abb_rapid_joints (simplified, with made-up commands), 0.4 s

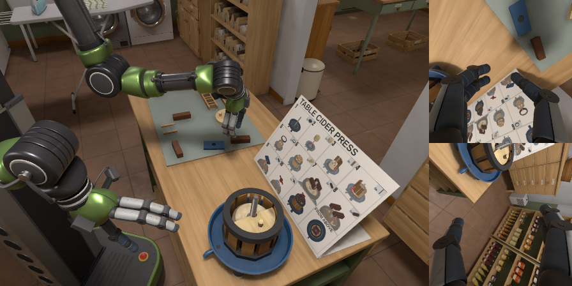R joints -8 -17 133 0 -106 0, 458 -170 295, 76 10 -64, 63 9 77, 126, tips 0 -75 146, 12 74 147, -12 74 147. L joints 4 7 94 -37 -85 -112, 531 320 181, 1 -1 -100, 28 96 0, 35, tips 0 27 146, 12 -25 147, -12 -25 147. Torso joints 822. Base. Camera 639 -407 773, -18 72 -67, 97 25 1
T_ROB_R: MoveAbsJ [-7.6,-16.6,132.9,0.1,-106.0,-0.1], v10, fine, tool0;
T_ROB_R: g_MoveTo 126.1;
T_ROB_R: Set_thumb [0.0,-74.9,145.6];
T_ROB_R: Set_index [11.5,73.7,146.7];
T_ROB_R: Set_middle [-11.5,73.7,146.7];
T_ROB_L: MoveAbsJ [4.3,7.4,93.6,-36.9,-85.4,-112.1], v10, fine, tool0;
T_ROB_L: g_MoveTo 34.9;
T_ROB_L: Set_thumb [0.0,26.8,145.7];
T_ROB_L: Set_index [11.5,-25.4,146.7];
T_ROB_L: Set_middle [-11.5,-25.1,147.2];
Set_torso [822.4];
Set_base [0.0,0.0,0.0];

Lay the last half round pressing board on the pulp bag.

T_ROB_R: MoveAbsJ [-7.6,-16.6,132.9,0.0,-106.0,-0.1], v10, fine, tool0;
T_ROB_R: Set_thumb [0.0,-74.8,145.6];
T_ROB_R: Set_index [11.5,73.6,146.8];
T_ROB_R: Set_middle [-11.5,73.6,146.8];
T_ROB_L: MoveAbsJ [21.0,7.5,87.3,-38.8,-83.6,-104.7], v400, fine, tool0;
T_ROB_L: Set_thumb [0.0,26.5,145.6];
T_ROB_L: Set_index [11.5,-25.5,146.6];
T_ROB_L: Set_middle [-11.5,-25.2,147.1];
Set_base [-0.1,0.1,0.0];
